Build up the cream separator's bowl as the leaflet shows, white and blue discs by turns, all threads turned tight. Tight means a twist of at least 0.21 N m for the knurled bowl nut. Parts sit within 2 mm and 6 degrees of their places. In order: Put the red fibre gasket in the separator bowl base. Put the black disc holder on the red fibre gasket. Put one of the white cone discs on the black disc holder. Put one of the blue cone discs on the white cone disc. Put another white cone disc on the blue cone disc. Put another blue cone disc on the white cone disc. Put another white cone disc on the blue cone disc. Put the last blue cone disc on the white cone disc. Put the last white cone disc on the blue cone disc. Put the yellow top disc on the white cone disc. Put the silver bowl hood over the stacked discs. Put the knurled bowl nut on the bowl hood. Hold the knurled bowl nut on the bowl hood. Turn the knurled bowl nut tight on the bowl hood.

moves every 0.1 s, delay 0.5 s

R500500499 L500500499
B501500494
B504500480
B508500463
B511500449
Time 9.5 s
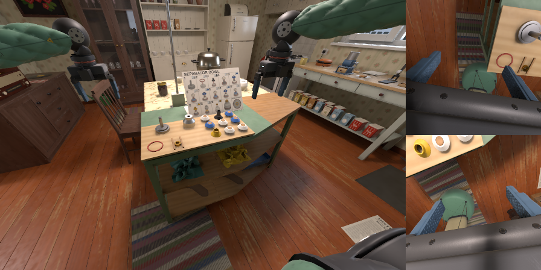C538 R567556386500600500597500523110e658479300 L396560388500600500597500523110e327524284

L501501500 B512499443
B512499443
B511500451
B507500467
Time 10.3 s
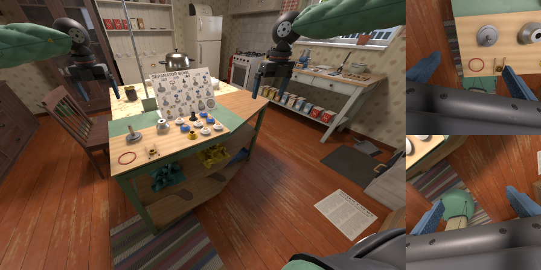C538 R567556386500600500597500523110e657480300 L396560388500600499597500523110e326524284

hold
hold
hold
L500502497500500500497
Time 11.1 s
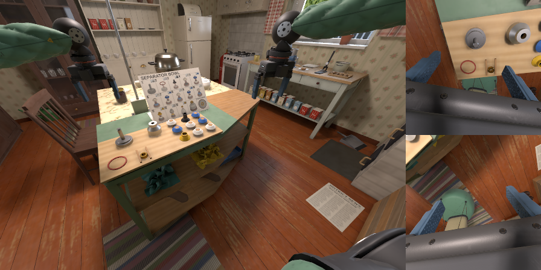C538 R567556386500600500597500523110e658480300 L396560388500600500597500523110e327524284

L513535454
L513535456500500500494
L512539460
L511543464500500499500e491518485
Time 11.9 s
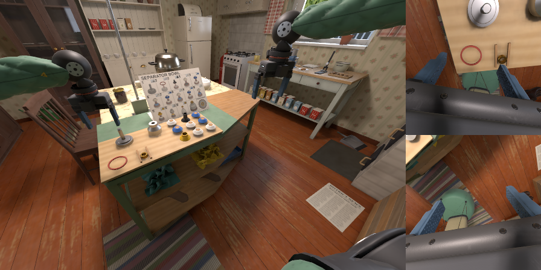C538 R567556386500600500597500523110e658480301 L404583361499600500597501523090e318534270

L500519498e500507502
hold
hold
L500500499
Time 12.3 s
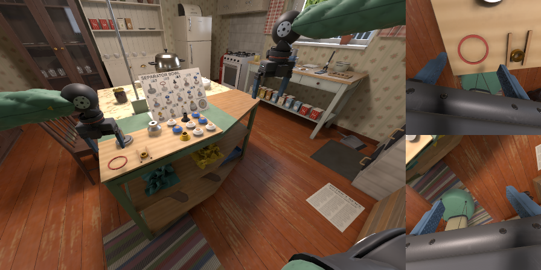C538 R567556386500600500597500523110e658479301 L407603352500600500597500523090e315542266

hold
hold
hold
L501501499
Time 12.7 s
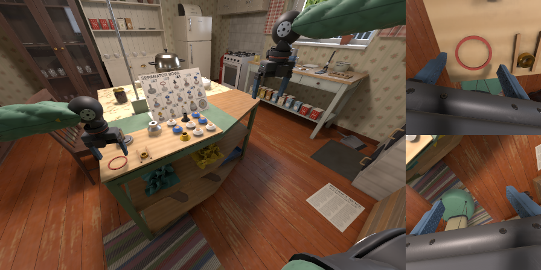C538 R567556386500600500597500523110e658479301 L407608351500600500597500523090e315543266

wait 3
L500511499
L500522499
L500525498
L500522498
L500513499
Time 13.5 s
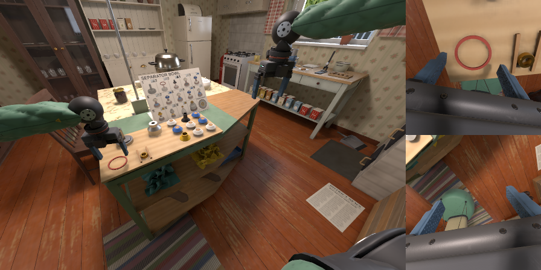C538 R567556386500600500597500523110e658479301 L407608351500600500597500523090e315543266

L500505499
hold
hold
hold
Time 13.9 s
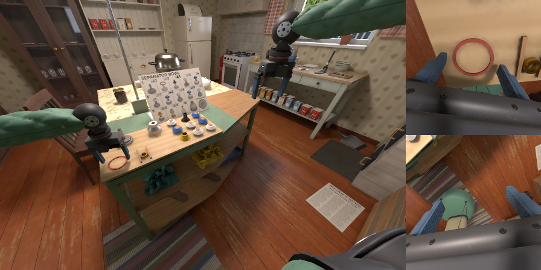C538 R567556386500600500597500523110e658479301 L407616351500600500597500523090e315547267

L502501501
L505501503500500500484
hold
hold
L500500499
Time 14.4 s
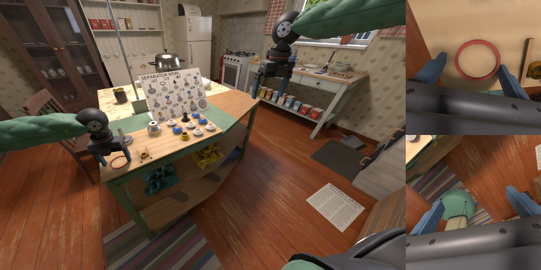C538 R567556386500600500597500523110e658480301 L407618351500600500597500523090e315548267

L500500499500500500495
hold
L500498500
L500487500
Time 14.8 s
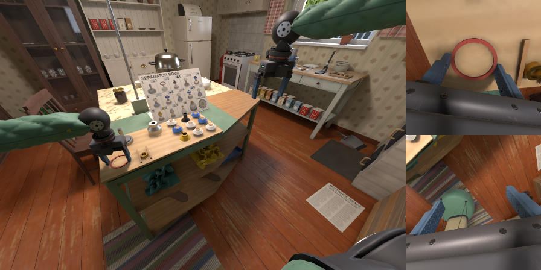C538 R567556386500600500597500523110e658479301 L408618352500600500597500523077e315548268

L500474500e501488500
L500460501e502481500
L499453505e503481502
L496455516e505482507
L493462527
L490475538
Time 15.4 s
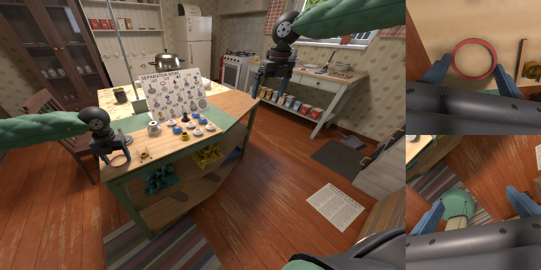C538 R567556386500600500597500523110e658479301 L408615352500600500597500523076e316546268

L487490545
L486498548e513497527
L487501547e513497526
L490506537e512500523
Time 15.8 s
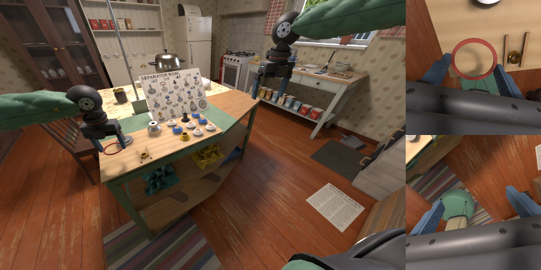C538 R567556386500600500597500523110e658480301 L407596357500600500597500523076e317538271

L493511524501500501500
L497508511
L499503503
hold
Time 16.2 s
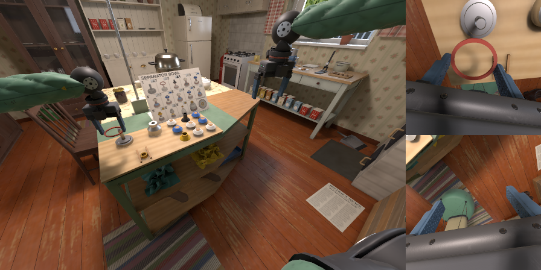C538 R567556386500600500597500523110e658479300 L402591376501600499597500523076e322536281

hold
L500512498
L500525498
L500534497
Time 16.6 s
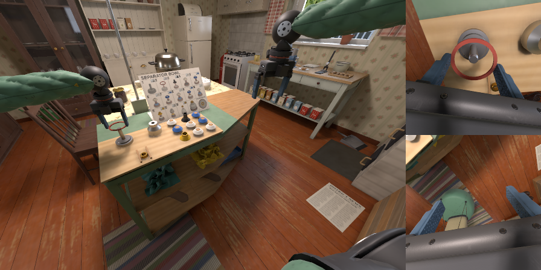C538 R567556386500600500597500523110e658479300 L399593386500600500597500523076e324537284

L500535497
L500529497e499510501
L500522498e501506503
L500516499
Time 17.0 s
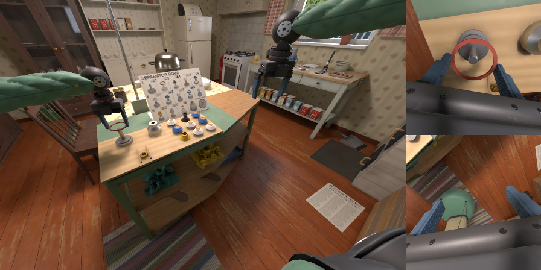C538 R567556386500600500597500523110e658480300 L399597386500600500597500523076e324539285

L500513499
L500507499
hold
hold
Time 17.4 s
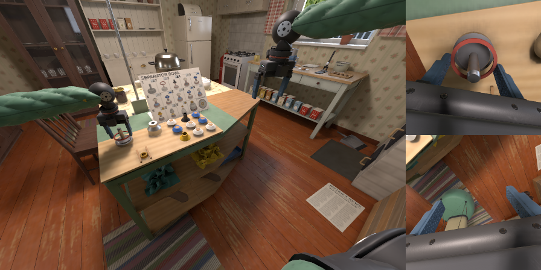C538 R567556386500600500597500523110e658479300 L400610385500600500597500523076e324544285

L499500499500500500514
hold
L500500499
hold
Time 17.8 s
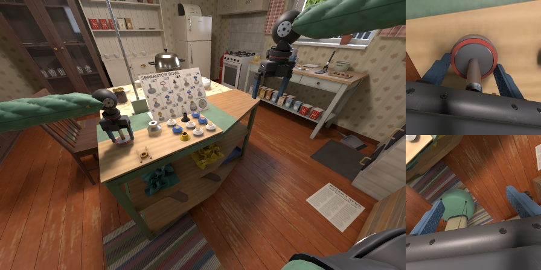C538 R567556386500600500597500523110e658479300 L400614385500600500597500523076e324545285

L500498499
L500486499
L500472499
L500458499
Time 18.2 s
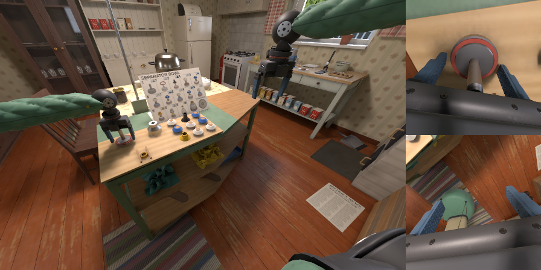C538 R567556386500600500597500523110e658479300 L400614385500600500597500523090e324545285

L502454501500500500495e504479502
L515463511
L530477522500500500489
L540493529
L542499532500500500494
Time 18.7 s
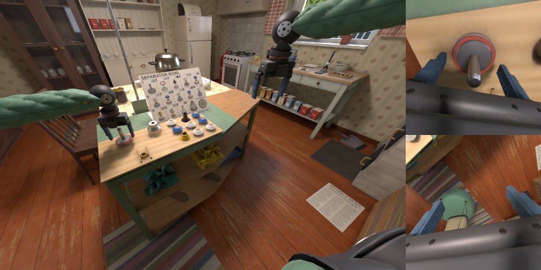C538 R567556386500600500597500523110e658479300 L400606384500600500597500523090e324541284

L543502532e534496544
L542502531501500500495e535495541
L542502531
L543503532500500500494
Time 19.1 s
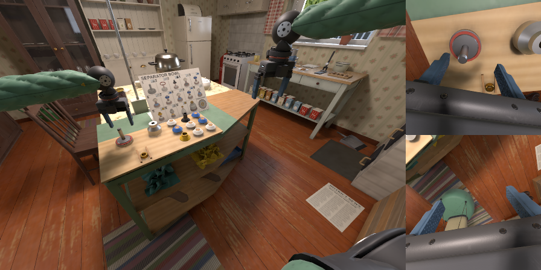C538 R567556386500600500597500523110e658479301 L408592391500600500597500523079e331536295

L542503532
L542503532501500500494
L541503532e543501534
L542502532501500500494e545500532
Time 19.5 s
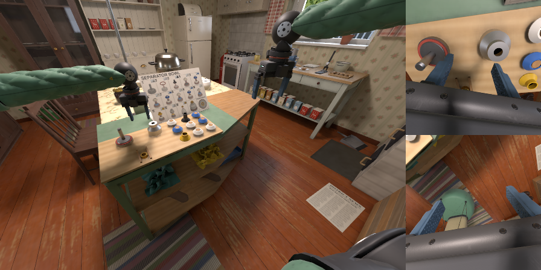C538 R567556386500600500597500523110e658480300 L426593405500600500597500523068e345534312

L542502532e547502531
L543503532501501500494
L541506531
L539510529
